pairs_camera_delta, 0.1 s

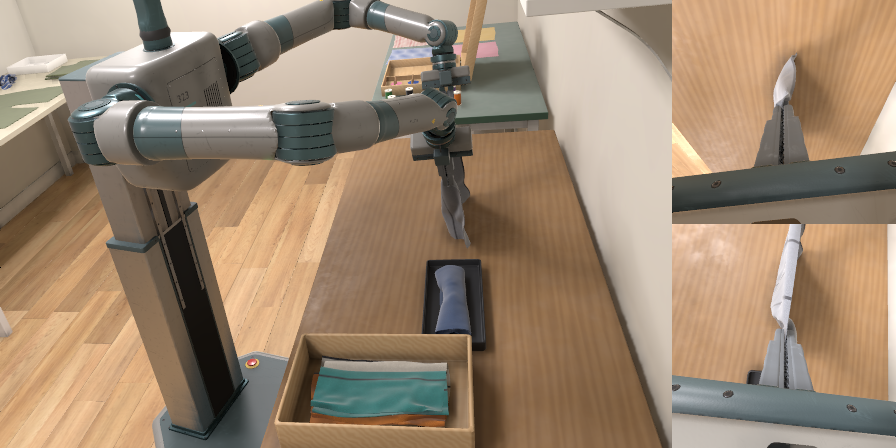R 264 -105 1482, 25 48 84, 97 -6 -25, 2. L 314 -258 1732, 13 98 16, 98 -10 -16, 2. Base. Camera 895, -13 -86 -50

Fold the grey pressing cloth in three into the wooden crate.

R: position x=-19 y=+22 z=+17 rotation rx=-0.3 ry=+1.3 rz=-1.2 grip=-2 | L: position x=-19 y=+21 z=+17 rotation rx=+0.0 ry=+1.4 rz=-0.4 grip=-2 | base forward=+0 left=+0 turn_left=+0.0
